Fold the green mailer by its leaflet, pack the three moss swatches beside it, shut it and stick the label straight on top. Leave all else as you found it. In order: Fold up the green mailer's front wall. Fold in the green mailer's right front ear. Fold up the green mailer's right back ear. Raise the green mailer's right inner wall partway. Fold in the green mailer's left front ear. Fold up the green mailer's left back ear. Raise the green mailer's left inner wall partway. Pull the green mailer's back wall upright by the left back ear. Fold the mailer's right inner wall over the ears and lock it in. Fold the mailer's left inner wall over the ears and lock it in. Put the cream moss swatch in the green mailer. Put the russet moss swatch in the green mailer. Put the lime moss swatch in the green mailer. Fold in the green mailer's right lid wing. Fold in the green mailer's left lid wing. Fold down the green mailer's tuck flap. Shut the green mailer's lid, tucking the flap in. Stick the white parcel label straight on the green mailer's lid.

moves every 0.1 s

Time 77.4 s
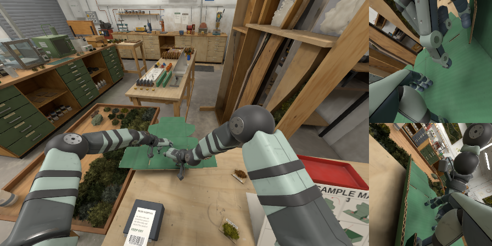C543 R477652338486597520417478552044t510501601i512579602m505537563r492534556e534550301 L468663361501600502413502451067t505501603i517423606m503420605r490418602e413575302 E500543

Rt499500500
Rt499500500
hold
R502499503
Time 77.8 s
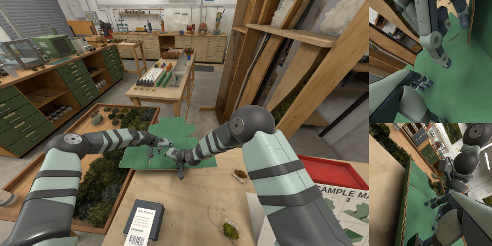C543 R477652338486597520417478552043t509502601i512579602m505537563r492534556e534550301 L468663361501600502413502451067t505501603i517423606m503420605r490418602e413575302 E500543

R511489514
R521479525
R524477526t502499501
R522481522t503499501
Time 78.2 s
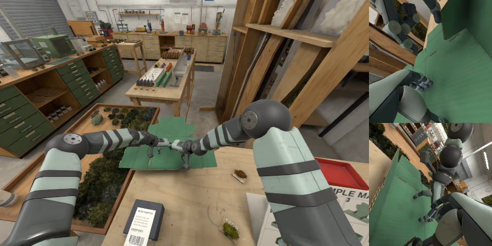C543 R484644347486597520417477552044t510501601i512579602m505537563r492534556e539546301 L468663361501600502413502451067t505501603i517423606m503420605r490418602e412575302 E500543

R521486520t503499500
R523490521500501500500t502501498i500498498
R525496522498504501500t501505493i500495494
R528502525497507502500t501508491i501492490
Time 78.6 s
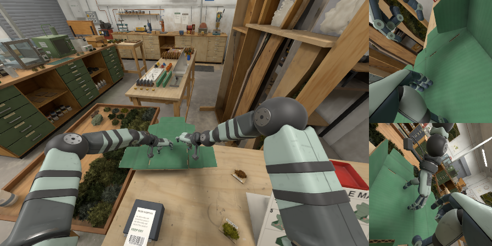C543 R494640355486597519419478555039t512504597i512574598m505537563r492534556e546544300 L468663361501600502413502451067t505501603i517423606m503420605r490418602e413575303 E500543

R529507527496508502500t501510492i501491492
R531511529496509501500t501510495i501491495
R530515529495509501500t500505499i500495499m500500499r500500499
R528519528496508502500t500502499i499502499m500500499
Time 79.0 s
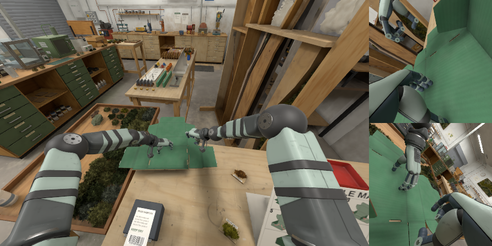C543 R507645367486598515428480566024t513514591i513565592m505537562r492534555e552551303 L468663361501600502413502451067t505501603i517423606m503420605r490418602e412575302 E500543

R524526528498505501500t500502500i500500499m501500500
R521533528t500502499i500496499m500500501
R518540528t501509498i502487497m500500498r500500499
R516541526t500499500i500500501m499500500r500500501
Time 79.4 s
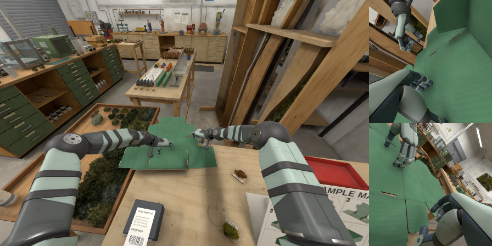C543 R515659378486598514429480568016t514519590i514559590m505537561r492534555e556568307 L468663361501600502413503451067t505501603i517423606m503420605r490418602e412575302 E500543

R510527517t500501500i500498500r500500501
Rt500496500i499505501m500500501
Rt500498500
hold
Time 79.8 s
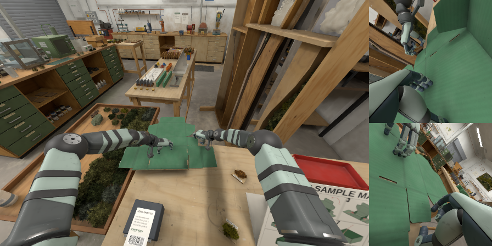C543 R517663381486598514430480568021t513516590i514563591m505537562r492534556e556577308 L468663361502600503413503451068t505501603i517423606m503420605r490418602e412575302 E500543

R499501501
hold
R499505500
R497511499499499501500
R495513498
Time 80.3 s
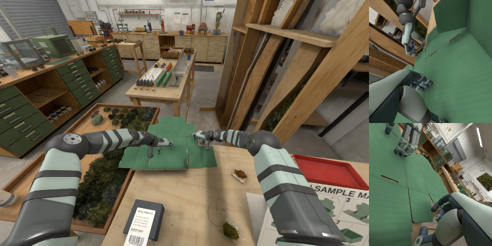C543 R516665381485598514429480568022t513515590i513564591m505537562r492534556e556579308 L468663361502600502413503451067t505501603i517423606m503420605r490418602e412575302 E500543

R494508499
R492504500
R488503500500500500500
R488503500t502500501
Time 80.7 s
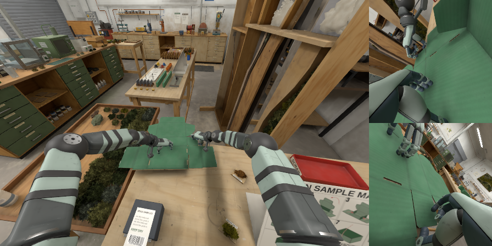C543 R514666381485598514429480568022t512515590i513564591m505537562r492534556e554580308 L468663361501600503413503451067t505501603i517423606m503420605r490418602e412575303 E500543

hold
R492498500t504501501
R492489500t505502500
R490481500t506502500
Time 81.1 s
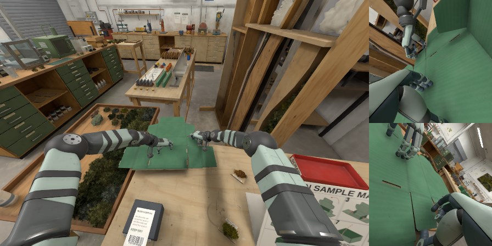C543 R513664380485598514429480568024t510513592i513564591m505537562r492534556e553578308 L467663361502600503413503451068t505502603i517424606m503420605r490418602e411575302 E500543

R487478500t507503499
R486483500t508504498
Rt509505498
R498499500
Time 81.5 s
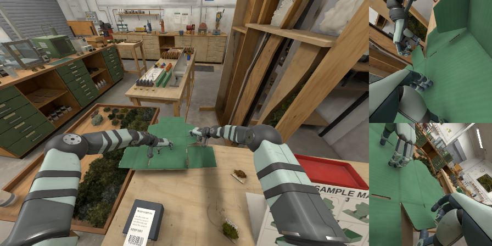C543 R511657381486598514429480567024t511513590i513564591m505537562r492534556e552572308 L467663361502600503413503451068t505502603i517424606m503420605r490418602e411575302 E500543

R511501500t509505499
R518510500t508505499
R517526501t500501500
R509531500t496498501
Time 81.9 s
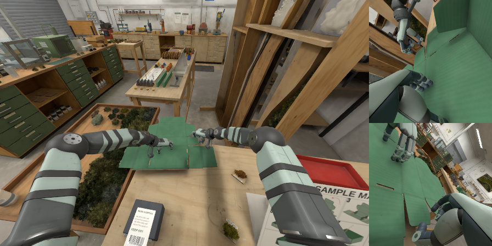C543 R517661380485598514429479567019t519518589i513564591m505537562r492534556e557576308 L468663361501600502413502451067t505501603i517423606m503420605r490418602e412575302 E500543

R500520500t495497501
R491506502
R482503500t498499500
R480496500t499499500
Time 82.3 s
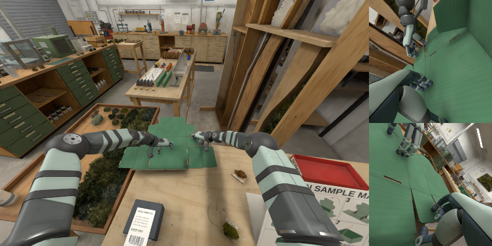C543 R514666380485598514429479567022t513516590i513564591m505537562r492534556e554580308 L468663361501600502413502451067t505501603i517423606m503420605r490418602e412575302 E500543

R485487500
R486479501
R481474502
R472475501t501500500
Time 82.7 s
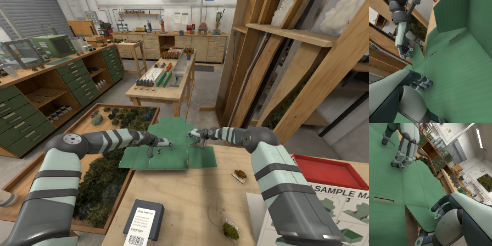C543 R507658380485598514429479567023t512515590i513564591m505537562r492534556e551573308 L468663361502600502413503451068t505501603i517423606m503420605r490418602e412575302 E500543

R465480501t501501500
R462488501
R461499501t501501500
R465509501t502501500
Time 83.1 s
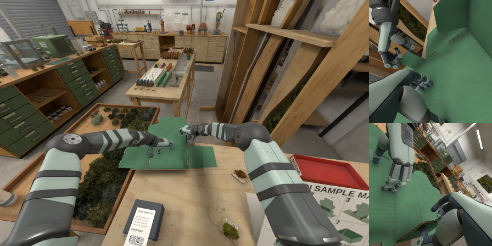C543 R493653380485598514429479567023t513515591i513564591m505537562r492534556e542570308 L468663361502600502413503451068t505501603i517423606m503420605r490418602e412575302 E500543

R469517501t502501500
R476522501
R484523500t501502500
R491519500
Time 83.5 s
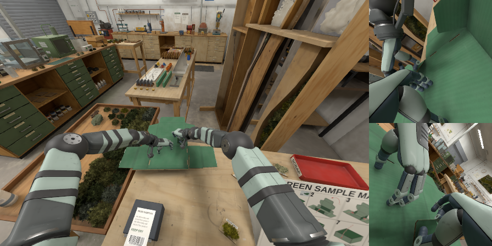C543 R482660380485598514429480567022t514515591i513564591m505537562r492534556e535579307 L468663361501600502413502451067t505501603i517423606m503420605r490418602e413575302 E500543

hold
hold
hold
hold
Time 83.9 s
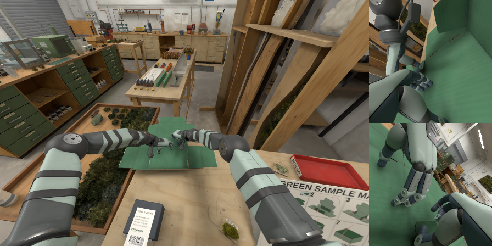C543 R481663380485598514429479567021t514516591i513564591m505537562r492534556e535582307 L468663361501600502413502451067t505501603i517423606m503420605r490418602e412575302 E500543

R508486502t500499500
R515472502
R520468502
R521476500t499499500e519474500
